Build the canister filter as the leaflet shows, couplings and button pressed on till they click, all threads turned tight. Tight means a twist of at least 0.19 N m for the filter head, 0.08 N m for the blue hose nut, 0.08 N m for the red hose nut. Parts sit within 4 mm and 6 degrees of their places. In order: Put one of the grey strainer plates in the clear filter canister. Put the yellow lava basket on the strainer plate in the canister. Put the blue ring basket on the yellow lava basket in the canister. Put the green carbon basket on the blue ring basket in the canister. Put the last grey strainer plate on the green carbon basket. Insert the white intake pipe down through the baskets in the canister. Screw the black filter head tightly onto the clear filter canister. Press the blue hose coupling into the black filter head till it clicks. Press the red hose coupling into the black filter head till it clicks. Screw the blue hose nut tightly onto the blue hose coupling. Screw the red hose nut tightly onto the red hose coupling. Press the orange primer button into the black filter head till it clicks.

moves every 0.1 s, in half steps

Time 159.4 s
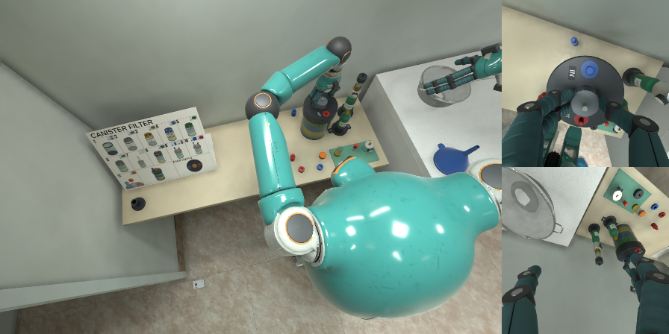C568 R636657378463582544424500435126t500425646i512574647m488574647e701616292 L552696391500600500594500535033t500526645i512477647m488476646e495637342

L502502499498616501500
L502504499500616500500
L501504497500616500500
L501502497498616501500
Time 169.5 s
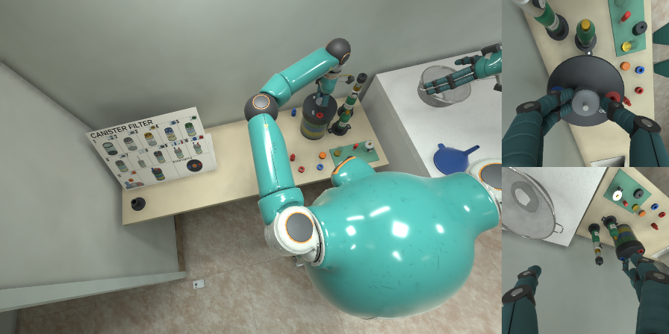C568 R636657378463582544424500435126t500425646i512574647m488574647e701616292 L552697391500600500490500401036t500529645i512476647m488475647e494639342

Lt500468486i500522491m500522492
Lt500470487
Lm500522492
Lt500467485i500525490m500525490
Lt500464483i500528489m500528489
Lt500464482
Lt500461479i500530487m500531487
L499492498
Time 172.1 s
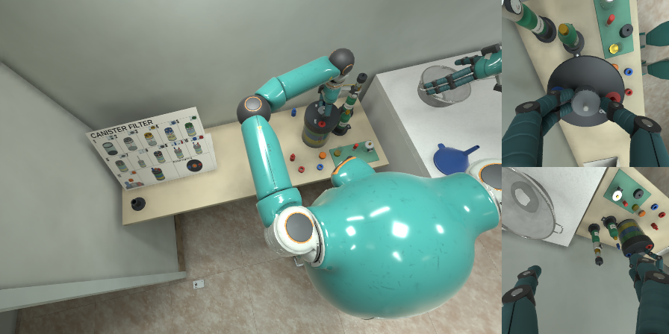C568 R636657378463582544424500435126t500425646i512574647m488574647e701616292 L553697381500600500490500401037t500529645i512475647m488475646e489638341

Lt500503500i500493500m500494500
Lt500503500
Lt500503500
L500498500t500501500
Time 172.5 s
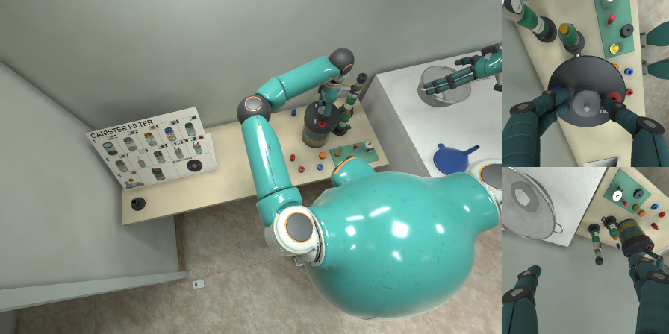C568 R636657378463582544424500435126t500425646i512574647m488574647e701616292 L553697381500600500490500401047t500533645i512469647m488469646e489639341

L500482500
L500464500
L500446500
L500434500
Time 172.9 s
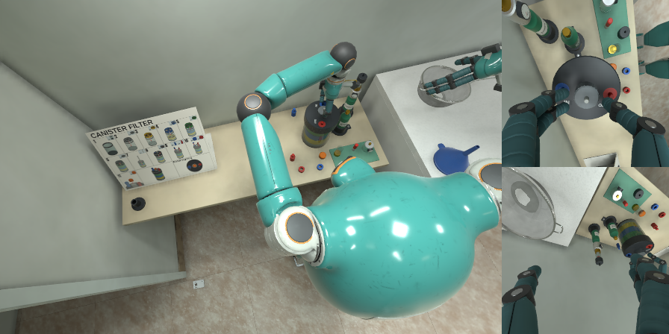C568 R636657378463582544424500435126t500425646i512574647m488574647e701616292 L553690381500600500490500401047t500533645i512468647m488469646e490635341

L502430499
L499436498
L499448498
L500462500
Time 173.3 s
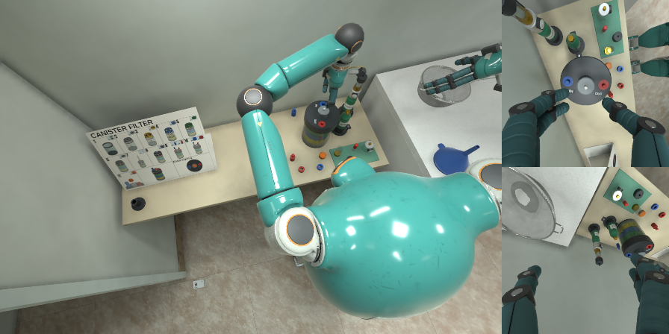C568 R636657378463582544424500435126t500425646i512574647m488574647e701616292 L553677381500600500490500401047t500533645i512468647m488469646e491628340

L500480500
hold
hold
B499500501
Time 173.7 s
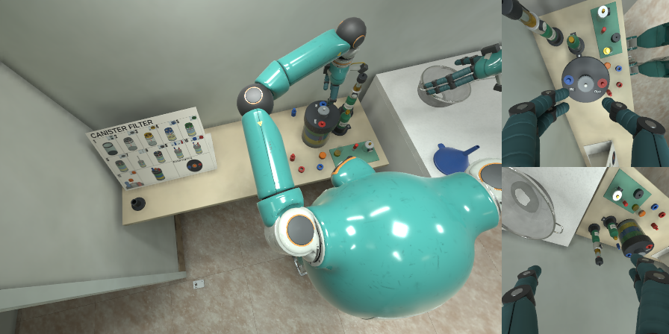C568 R636657378463582544424500435126t500425646i512574647m488574647e701616292 L553674381500600500490500401047t500533645i512468647m488469646e491626340

B490501511
B476502528
B465503541
B463503543
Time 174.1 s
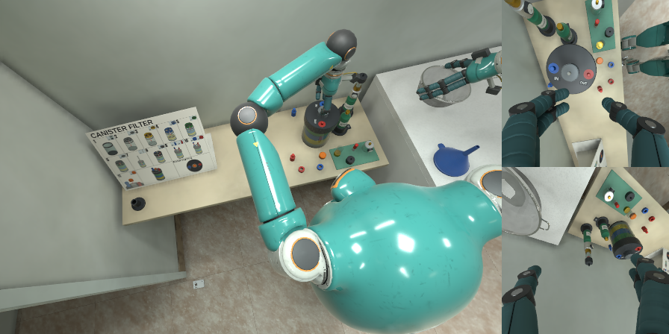C568 R628657373459582540430500429126t500425646i512574647m488574647e700616293 L545674368500600500498500400047t500533645i512468647m488469646e487627325

B472502532
B487501515
L502506514
hold
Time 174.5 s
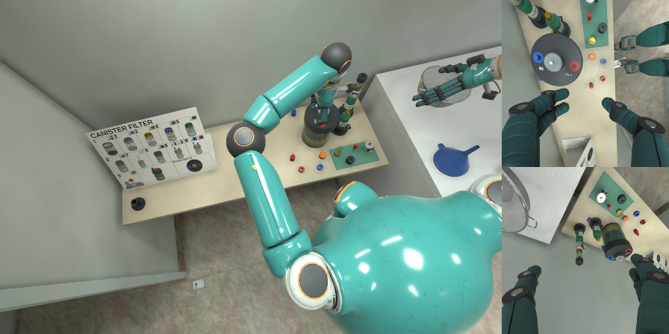C568 R624657370458582539433500426126t500425646i512574647m488574647e699616293 L541675362500600500503500400047t500533645i512468647m488469646e485626312

hold
hold
hold
hold
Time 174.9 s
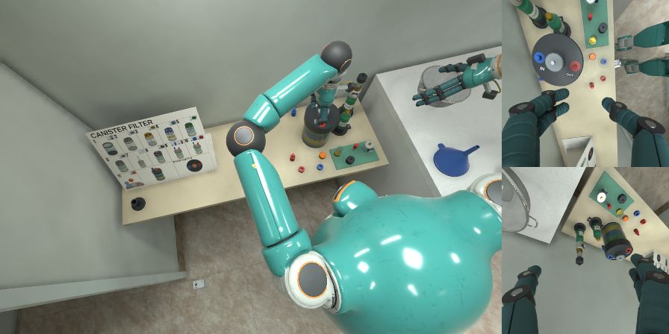C568 R624656370458582539433500426126t500425646i512574647m488574647e699616293 L541674362500600500503500400047t500533645i512468647m488469646e485626313

hold
hold
hold
L481508506506492498500t500496500i500505500m500505500
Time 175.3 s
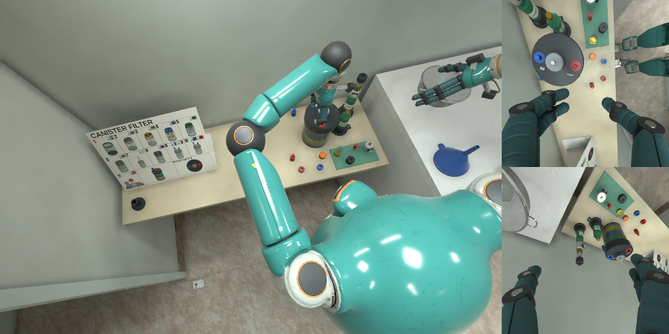C568 R624657370458582539433500426126t500425646i512574647m488574647e699616293 L541674362500600501503501400047t500533645i512469647m488469646e485626313

L457518515513482495500t500490500
L432526525518472491500i500505500
L418532533523464487500t500496500i500505500m500505500
L414540539524460484500t500498500i500505500m500504500
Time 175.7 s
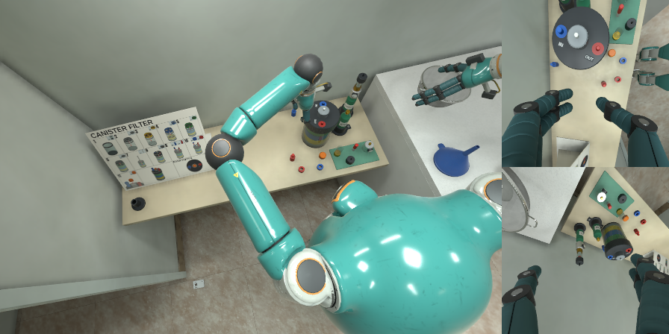C568 R624657370458582539433500426126t500425646i512574647m488574647e699616293 L526681369506599516526514405033t500524645i512475647m488475646e472631307

L419548545526460483500t500501500i500501500m500501500
L433560553524460480500t500491498i500506499m500506499
L448570560525462477500t500499500i500502500m500502500
L470578566524462475500t500492498i500508498m500507498
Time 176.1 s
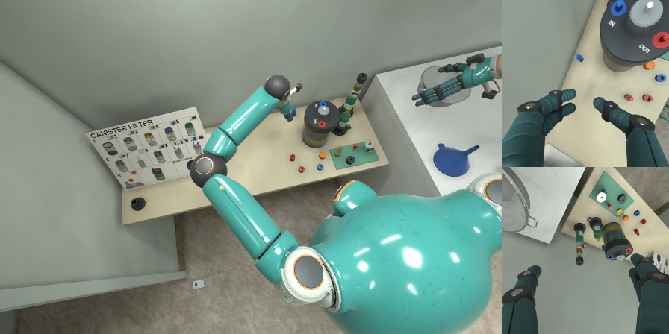C568 R624657370458582539433500426126t500425646i512574647m488574647e699616293 L513694381513592536556523420025t500520644i512479646m488478646e460641300

L495580567522462474500t500503501i500499500m500500501
L520582565521462472500
L537580565523464471500i500497501
L548578560523466467500t500502501
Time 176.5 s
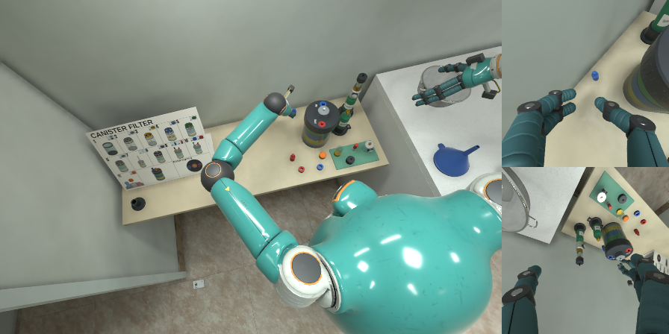C568 R624657370458582539433500426126t500425646i512574647m488574647e699616293 L517711395519581555580520443027t500522645i512478646m488478647e463656301

L554576558521468466500
L553572556519470467500
L549564552518474469500
L539550538516480474500
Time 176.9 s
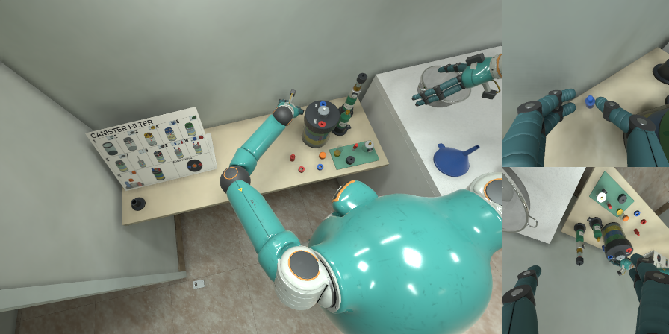C568 R624657370458582539433500426126t500425646i512574647m488574647e699616293 L527726407524568569592505462028t500523646i512478646m488478647e473673303

L528534527510486481500
L517518515504492490500
L506506504503498497500
L502502499
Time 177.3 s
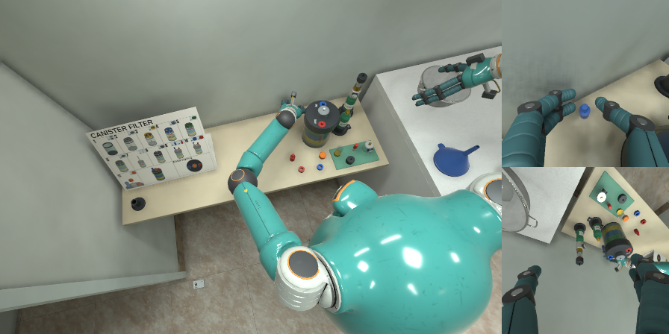C568 R624657370458582539433500426126t500425646i512574647m488574647e699616293 L530729409525564573594500467028t500523646i512478646m488478647e477679303

hold
hold
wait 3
L501520502
L501542502
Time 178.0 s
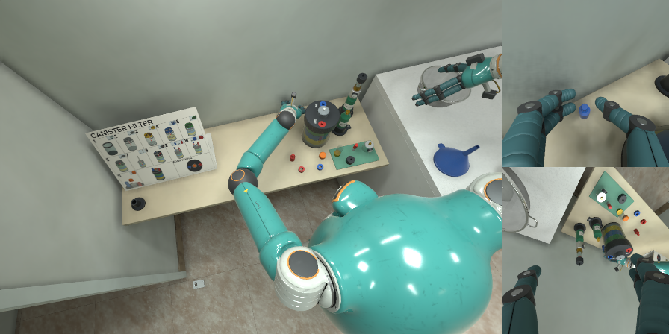C568 R624656370458582539433500426126t500425646i512574647m488574647e699616293 L530731409526564573594500467028t500523646i512478646m488478647e478679303

L499550503
L498542501
R500500500 L500532500
L500524500
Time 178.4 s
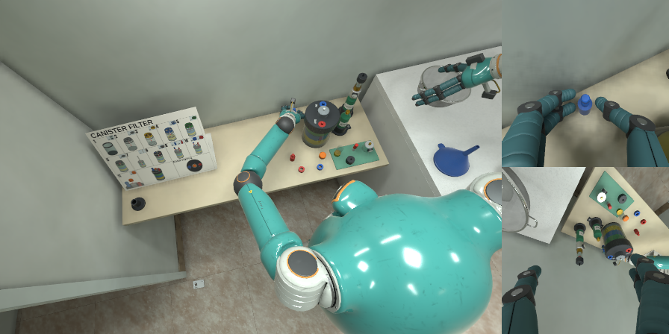C568 R624657370458582539433500426126t500425646i512574647m488574647e699616293 L530740410526564572594500467028t500523646i512478646m488478647e481683303

hold
L500504500
hold
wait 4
L499502498t500495500i500505500m500506500
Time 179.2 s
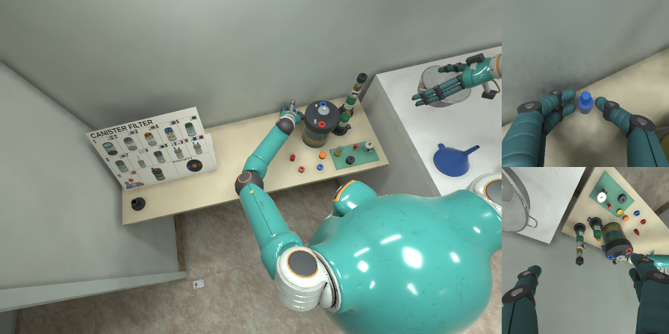C568 R624657370458582539433500426126t500425646i512574647m488574647e699616293 L530742410526564572594500467028t500523646i512478646m488478647e482684303

L499504498
L499504498t500495500m500506500
Lt500495500i500505500m500506500
Lt500499500i500505500m500501500
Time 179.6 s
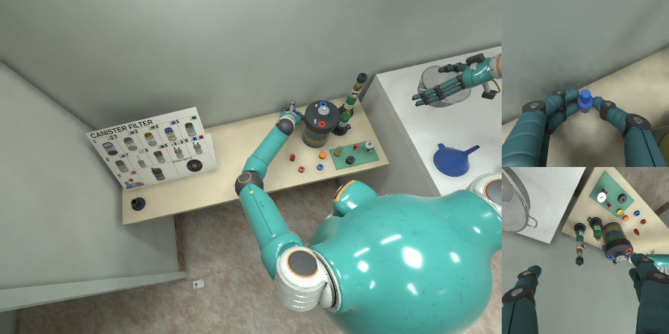C568 R624657370458582539433500426126t500425646i512574647m488574647e699616293 L530742409526564573594500467018t500518646i512483647m488484648e482684303

Li500505500
Lt500491496i500505498m500508497
Lt500475488i500516493m500520492
Lt500469484i500521490m500525489
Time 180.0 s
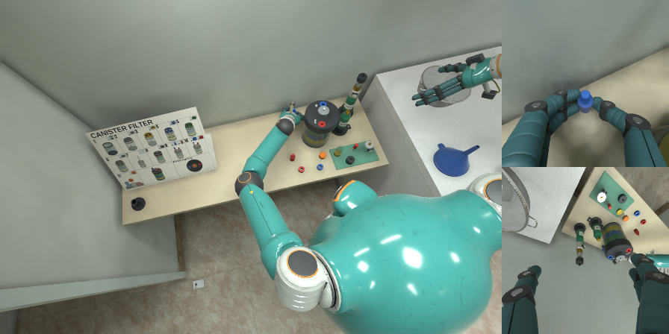C568 R624657370458582539433500426126t500425646i512574647m488574647e699616293 L530742409526564572594500467014t500516645i512485646m488485647e482684303

hold
L500498500i500521490m500524489
L497480499t500471484i500522489m500525488
L497456497i500523489m500526488
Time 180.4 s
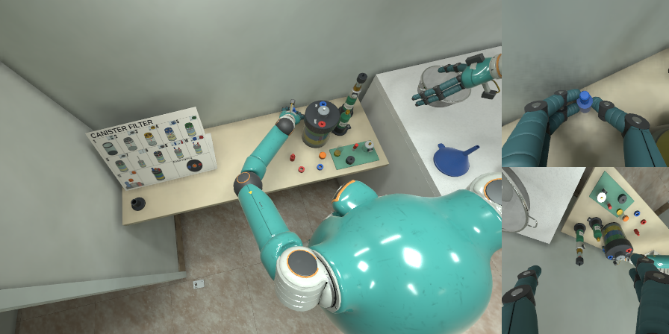C568 R624657370458582539433500426126t500425646i512574647m488574647e699616293 L530739409525564573594500467013t500516645i512486646m488485647e481684303

L491432489500498500500t500470483m500526487
L485418480t500469482i500524488m500527486
L482408477500498500500
L480406478t500468481i500525487m500528486
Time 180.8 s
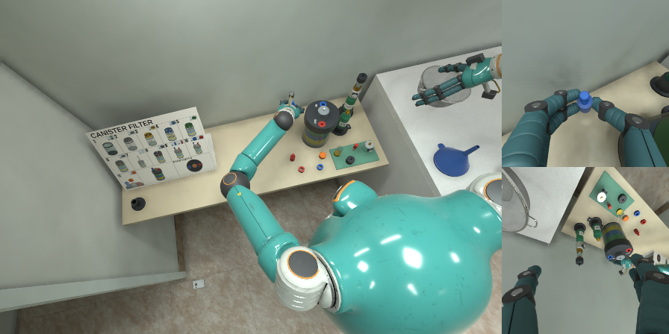C568 R624657370457582539433500426126t500425646i512574647m488574647e699616293 L526721405524564573595501468013t500516645i512486646m488485647e472677301

L480404476500498500500t500466479i500527486m500530484
L481402475t500463476i500529484m500532482
L482404473498498501500
L485404469t500464476
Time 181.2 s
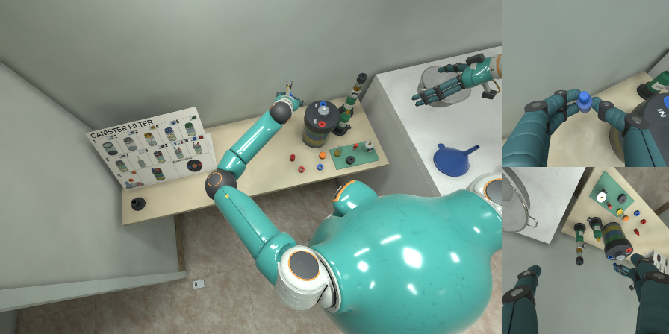C568 R624657370457582539433500426126t500425646i512574647m488574647e699616293 L522700399523564573595501470013t500515644i512486646m488485647e463667298

L493408462500498500500
L504414451500496500500
L525438438
L545466430
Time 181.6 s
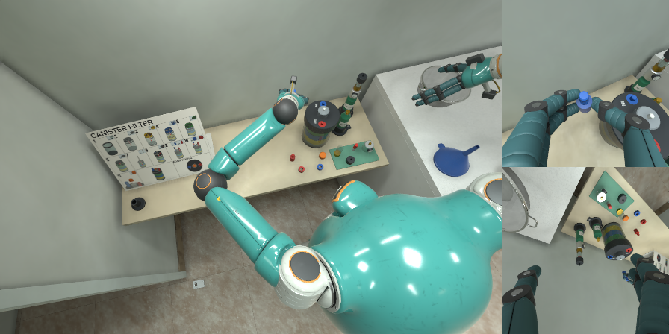C568 R624657370458582539433500426126t500425646i512574647m488574647e699616293 L525684388522564574596501472013t500515644i512486646m488485647e457659296

L569490440500498500500
L584504457
L589512479500498500500
L581514498
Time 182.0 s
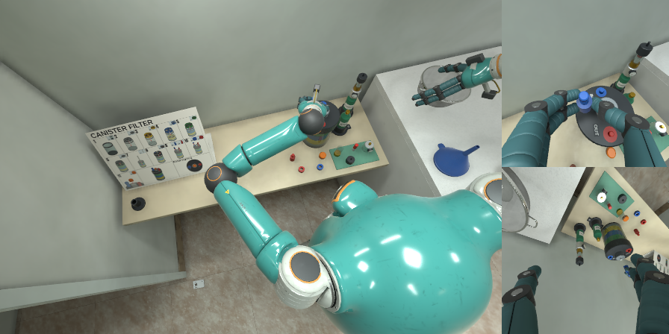C568 R624657370458582539433500426126t500425646i512574647m488574647e699616293 L543685380520564574596501473013t500515644i512486646m488485647e464661301

L565512506498498501500
L546510507
L523506504
hold
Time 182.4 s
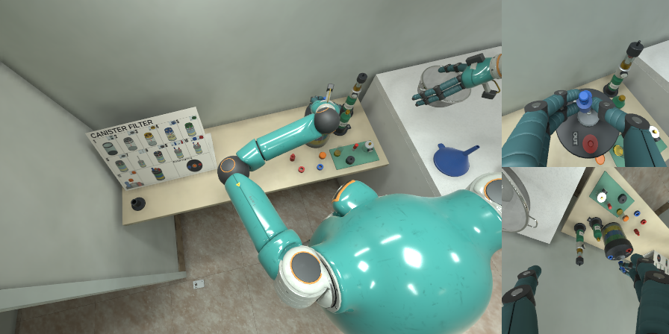C568 R624657370458582539433500426126t500425646i512574647m488574647e699616293 L551687381520565574597501474013t500515644i512486646m488485647e473662307

L500498500502500499500
Lt500465478m500533482
hold
hold
hold
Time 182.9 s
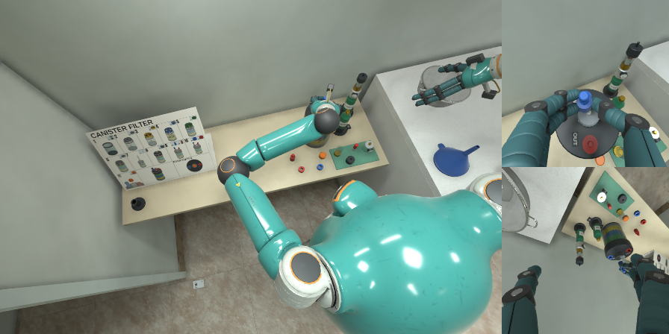C568 R624657370458582539433500426126t500425646i512574647m488574647e699616293 L551686381520564574597501474013t500515644i512486646m488485647e473662307

L506504521497500503500
L514510540494500507500
L520520544494500507500
L515530537494500507500
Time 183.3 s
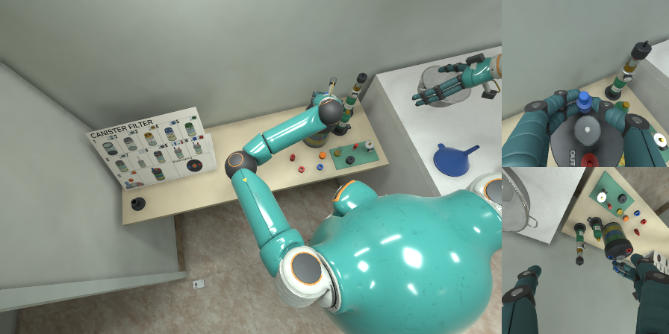C568 R624657370458582539433500426126t500425646i512574647m488574647e699616293 L554690389517568572596504474013t500515644i512486646m488485647e478661310

L507526523
L504520509499500503500i500530483
L501518502
L500516500
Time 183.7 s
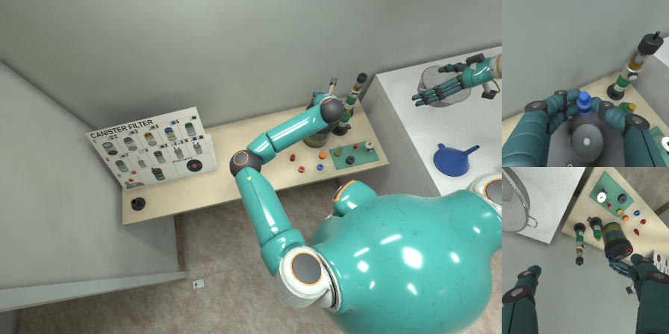C568 R624657370458582539433500426126t500425646i512574647m488574647e699616293 L555694391516569571596505474013t500515644i512486646m488485647e481662311

L500518500
L499524498
L497532499
L498536501
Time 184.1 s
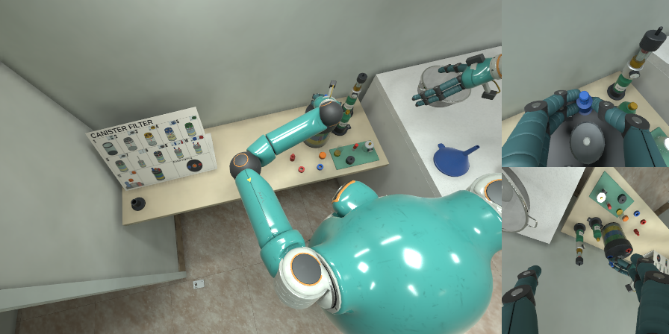C568 R624657370458582539433500426126t500425646i512574647m488574647e699616293 L555696391516568572596505474013t500515644i512486646m488485647e481663311

L497542499
L497548499t500464476i500529485m500532483
L497544497
hold
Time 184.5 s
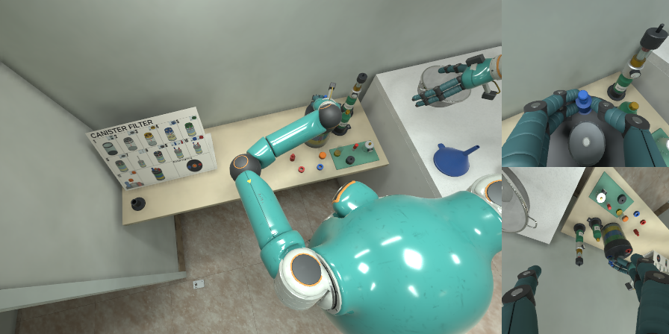C568 R624657370458582539433500426126t500425646i512574647m488574647e699616293 L555697391517566573596505474012t500514643i512485646m488484646e481665310

hold
L495540498
L496528500
L496516500
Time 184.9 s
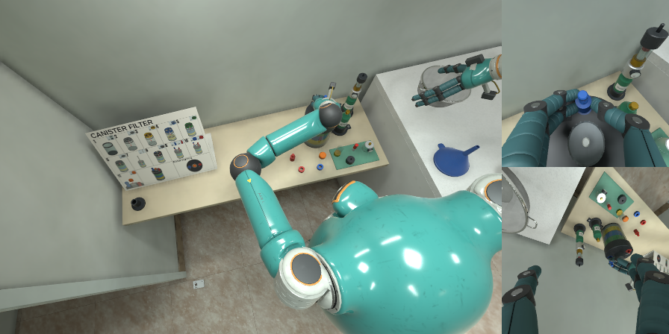C568 R624657370458582539433500426126t500425646i512574647m488574647e699616293 L555697391516567572596505474012t500514643i512485646m488484646e481665311

L498504501
L498494501
L498492501
hold
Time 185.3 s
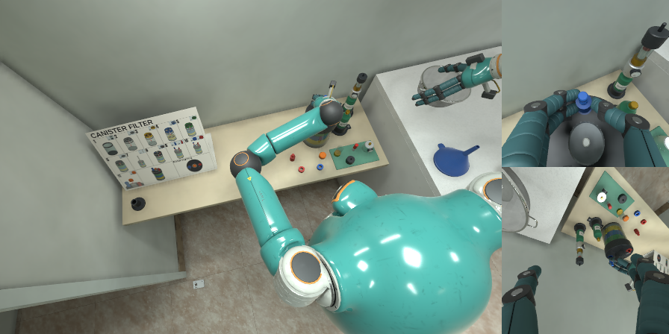C568 R624657370458582539433500426126t500425646i512574647m488574647e699616293 L555697391516569571596505474012t500514643i512485646m488484647e481663311

hold
hold
hold
hold
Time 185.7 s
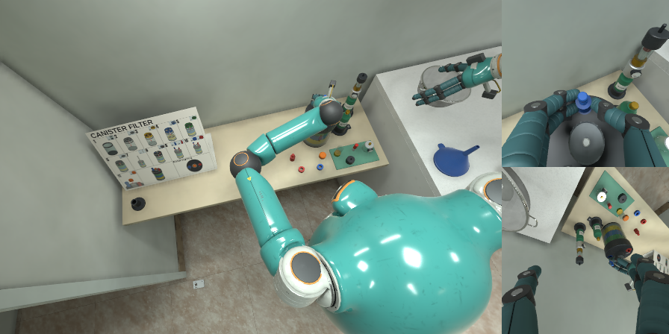C568 R624656370457582539433500426126t500425646i512574647m488574647e699616293 L555697391515569571596505474012t500514643i512485646m488484647e481663311

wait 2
L500500500t500473484i500523489m500526488
Lt500490496i500508497m500509497
Lt500501500i500499500m500499500
L501500497t500502500i500498500m500498500
Lt500502500i500497500m500497500
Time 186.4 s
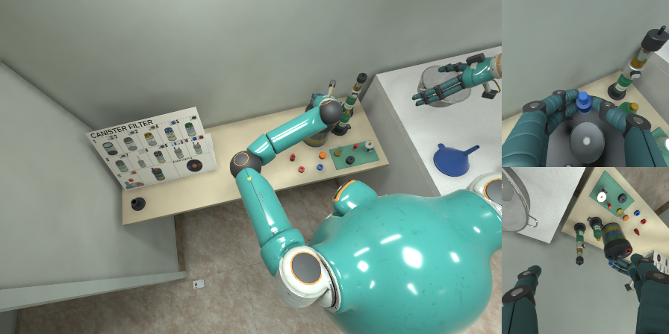C568 R624656370457582539433500426126t500425646i512574647m488574647e699616293 L555696391516568571596505474017t500516644i512483647m488482647e481663311

hold
L499508498
Lt500499500
hold
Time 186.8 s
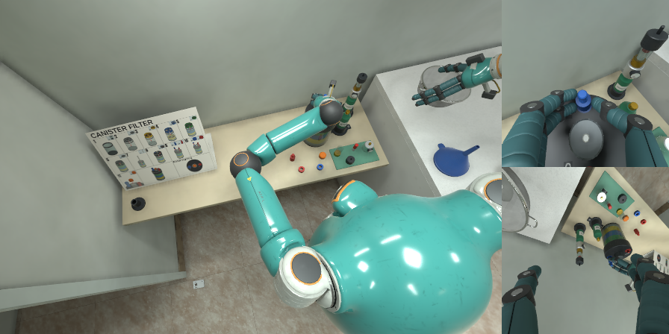C568 R624657370458582539433500426126t500425646i512574647m488574647e699616293 L555696391516569571596505474020t500517644i512480647m488480647e481663311

hold
Li500501499
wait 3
L500480500t500507501i500495500m500494500
L498458494t500510501i500494500
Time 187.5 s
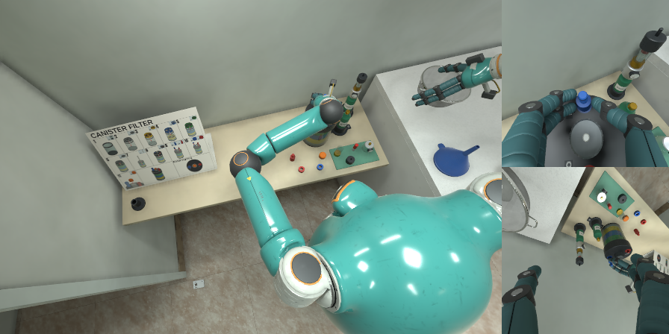C568 R624657370458582539433500426126t500425646i512574647m488574647e699616293 L555694391516569571596505474024t500519644i512478646m488478647e481662311

L491446473500504500500m500496499
L484450448500508500500i500498500
L473460427501510497500
L466476415500512496500
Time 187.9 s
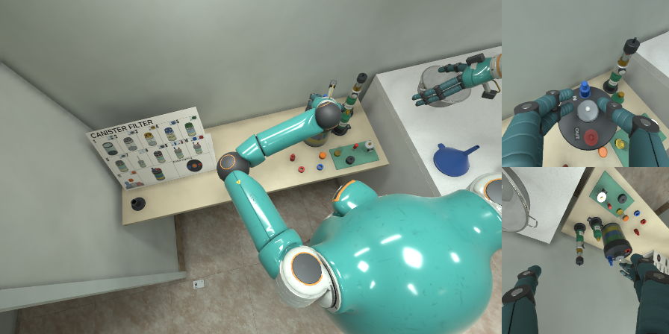C568 R624657370457582539433500426126t500425646i512574647m488574647e699616293 L550684379521568570595504468034t500526645i512475646m488475646e473658308

L457510416499514498500
L453540426499516498500
L452566440499516496500
L453578452500514496500
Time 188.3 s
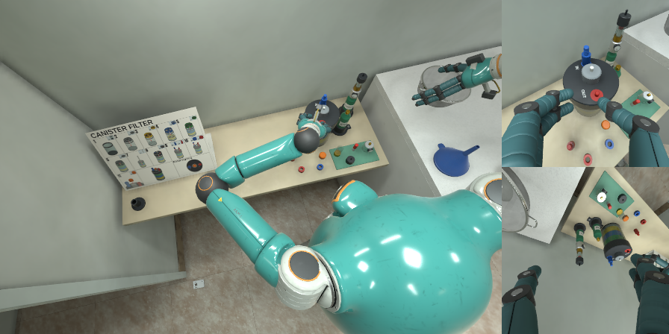C568 R624657370457582539433500426126t500425646i512574647m488574647e699616293 L541693364530567568591502458034t500526645i512475646m488475646e457663295

L455586462501514497500
L457588468501514497500
L458592471501514497500
L459590473500514496500
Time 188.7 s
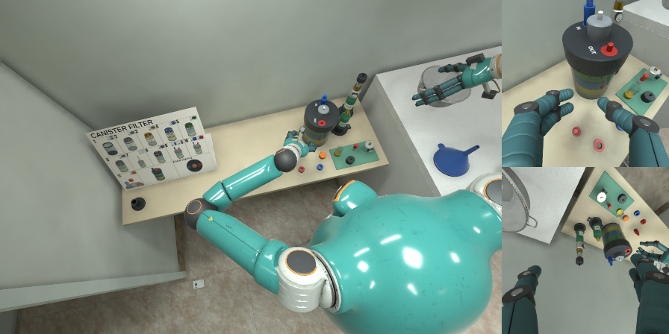C568 R624657370457582539433500426126t500425646i512574647m488574647e699616293 L532713356538566565586501448034t500526645i512475646m488475646e448672279

L461586477500514496500
L464576480503512497500
L472560485502508499500
L482542488501506497500
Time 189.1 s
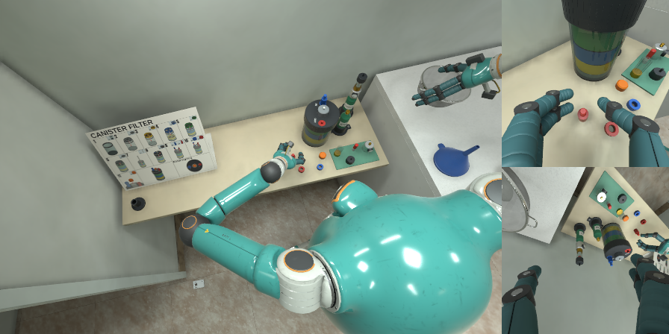C568 R624657370458582539433500426126t500425646i512574647m488574647e699616293 L525727352544564563581500442034t500526645i512475646m488475646e443676268

L491520495
hold
L500500500
hold
L500500500
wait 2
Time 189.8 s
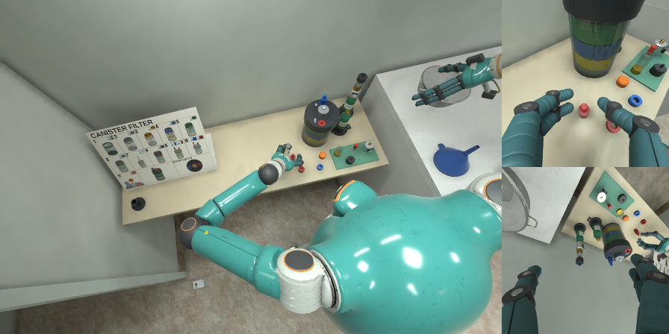C568 R624657370458582539433500426126t500425646i512574647m488574647e699616293 L524729352546564562581500441034t500526645i512475646m488475646e443677266

hold
L501522502
L499542503
L498548501
L498540501
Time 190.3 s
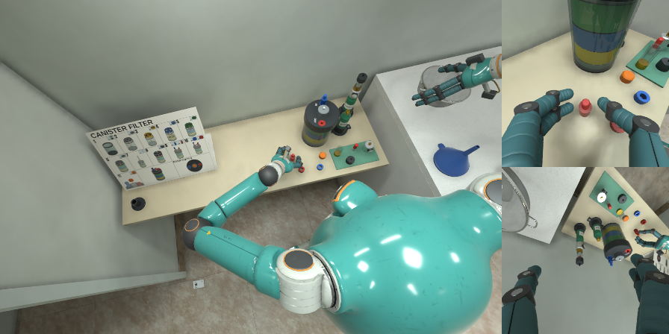C568 R624657370458582539433500426126t500425646i512574647m488574647e699616293 L524736352546564562581500441034t500526645i512475646m488475646e445681265

L500532500
L500522500
L500512500
hold
